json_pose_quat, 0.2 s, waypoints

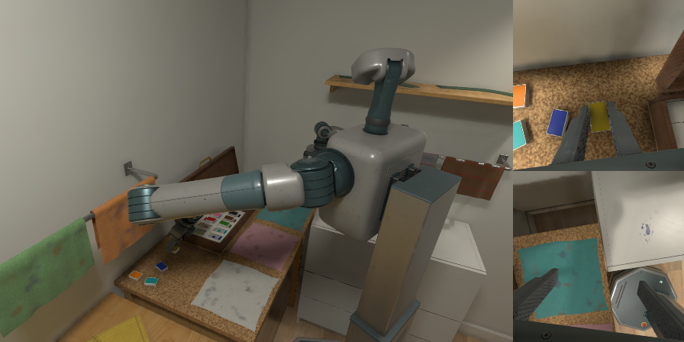R 484 -358 215, 0 0 -100, -99 -14 0, 128. L 635 381 55, 41 22 -88, 47 -88 0, 29. Base. Camera -319 782 910, 66 -60 -44, -65 -75 4
{"right": {"position": [0.484, -0.358, 0.215], "rotation": [0.001, -0.754, 0.657, -0.001], "gripper": 0.128}, "left": {"position": [0.635, 0.381, 0.055], "rotation": [0.059, -0.941, -0.235, -0.235], "gripper": 0.029}, "base": [0.000, 0.000, 0.000]}

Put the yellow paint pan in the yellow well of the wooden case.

{"left": {"position": [0.616, 0.357, 0.100], "rotation": [0.060, -0.941, -0.235, -0.234], "gripper": 0.027}}
